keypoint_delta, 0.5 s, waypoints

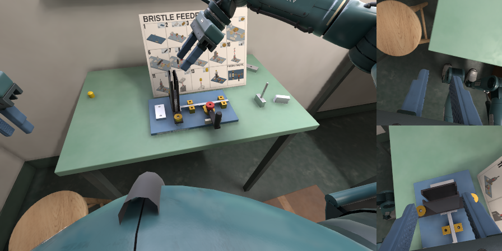R -14 241 451, -63 77 -12, -18 0 98, 59. L -371 275 223, 0 100 0, 98 0 21, 29. Base. Head -12 50. Camera 1257, 0 77 64, 100 0 0

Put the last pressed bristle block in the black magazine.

R652539517550538545576538504 L500500500 B500500500
